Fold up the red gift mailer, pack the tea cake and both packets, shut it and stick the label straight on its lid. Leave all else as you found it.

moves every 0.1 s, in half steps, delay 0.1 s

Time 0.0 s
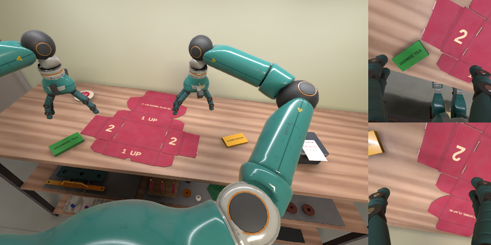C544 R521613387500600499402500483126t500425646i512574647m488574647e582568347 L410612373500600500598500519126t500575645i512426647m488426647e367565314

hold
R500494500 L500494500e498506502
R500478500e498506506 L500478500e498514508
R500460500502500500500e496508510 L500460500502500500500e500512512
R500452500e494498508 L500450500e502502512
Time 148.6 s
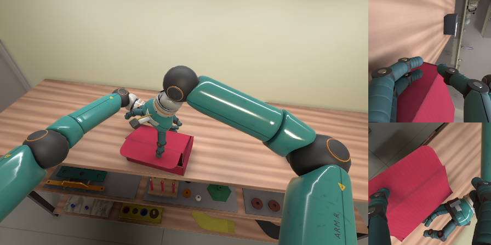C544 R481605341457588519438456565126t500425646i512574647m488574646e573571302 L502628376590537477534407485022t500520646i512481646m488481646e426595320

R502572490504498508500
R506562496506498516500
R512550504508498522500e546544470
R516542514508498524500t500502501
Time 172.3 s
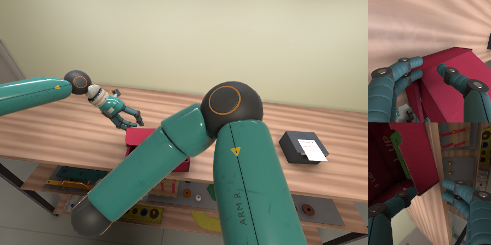C544 R468630326498570572477569432039t500471645i512528647m488528646e527546306 L465624372562578506578438490022t500520646i512481646m488481646e381572313

R498508528480500500500
R498518516478500500500
R498522508478500500500
R498524504478500500500 Lm500487504
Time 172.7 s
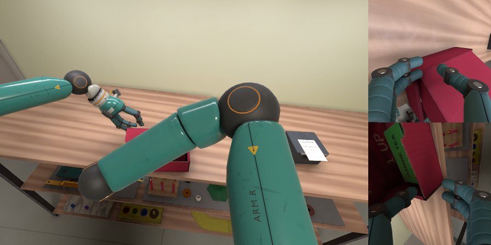C544 R468631332498580561476558422039t500471645i512528647m488528646e533548306 L465624372562578506578439490022t500520646i512481646m488481646e381572313

R500526502478500500500
R500526502478500500500
R500524502482500498500
R500522502486500500500e502512504
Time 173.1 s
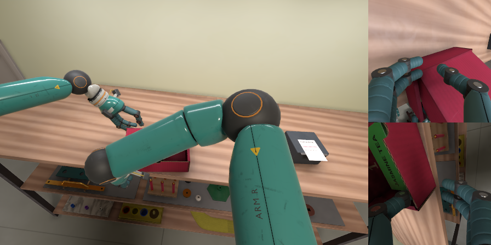C544 R467637332498588547476545414039t500471645i512528647m488528646e535551308 L465624372562578506578439490022t500520646i512481646m488481647e381572313

R500520502488498500500e500506502
R500520504488500500500e500514504
R502518506490500500500e504514504
R504514506492500500500
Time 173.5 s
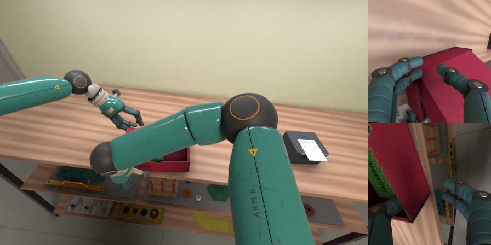C544 R467641332498593538477536410039t500471645i512528647m488528646e535554309 L465624372562578506578439490022t500520646i512481646m488481647e381572313

R508508508 Lm500487502
R512504508
R514502510502500500500
R514500510
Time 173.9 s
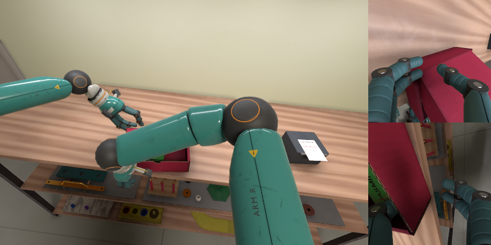C544 R469643333498594534477533409039t500471645i512528647m488528646e537555309 L465624372562578506578439490022t500520646i512481646m488481647e381572313

R514502510
R512502510502500500500
Rt500499501
hold
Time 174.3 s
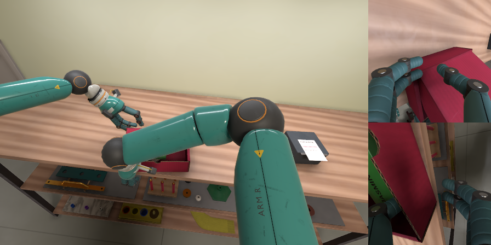C544 R471643335498593536477534409039t500472645i512528647m488528646e539555309 L465624372562578506578439490022t500520646i512481646m488481647e381572313

R500500502t500498501
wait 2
Rt500498500
L498508500
R498492496506500500500 L500494508
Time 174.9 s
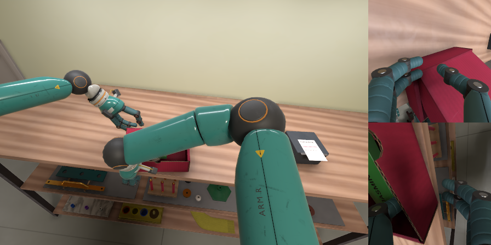C544 R472643335498593536477535409039t500471646i512528647m488528646e539555309 L465624372562578506578439490022t500520646i512481646m488481647e381572313

R494482490512500500500 L500478522
R496474490520500500500 L502472536
R500472494526500500500t500501500 L506480546500500498500m500507499
R504474504528500500500 L518494542498500492500m500511498
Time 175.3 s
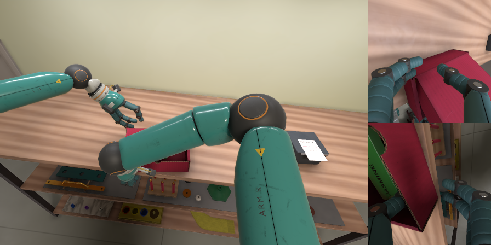C544 R471640334498590544477542412041t500470646i512528647m488528646e538553308 L465620376562578505578439490028t500520646i512481646m488469649e384571314

R502478512526500502500 L530504532498500486500
R502486520522500502500 L544512520498502480500
R502494526516500500500 L554516512496502474500
R502498530 L560520506494502472500
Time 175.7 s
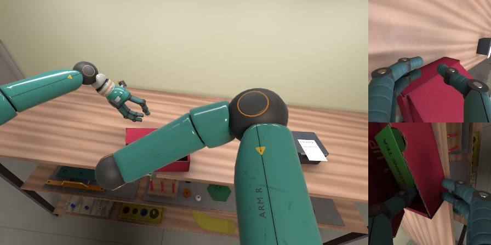C544 R472635337497580560476558422040t500471646i512528647m488528646e537550307 L471620383569572504572431490023t500520646i512481646m488479647e392576318

R500500530 L560520502496502472500
R496490518502502500500e494494498 L560518498496504470500
R492478500502504502500e490482494 L560518496496502470500
R490470476504508502500 L560518492496502472500
